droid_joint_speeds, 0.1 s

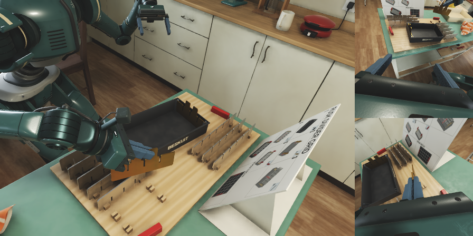R joints 96 78 -94 90 -58 45 -39, 565 -381 188, 64 50 -58, 62 -78 1, 3. L joints 18 45 25 130 -84 97 -15, 377 256 228, 46 -69 -56, -83 -55 0, 110. Torso joints 294. Base. Camera 678 -765 633, -11 77 -63, 96 24 12

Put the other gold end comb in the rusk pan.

[0.23, 0.19, -0.21, 0.90, -1.72, -0.42, 2.18, 1.00, 0.00, 0.00, 0.00, 0.00, 0.00, 0.00, 0.00, 0.00, 0.000, 0.000, 0.000, 0.00]
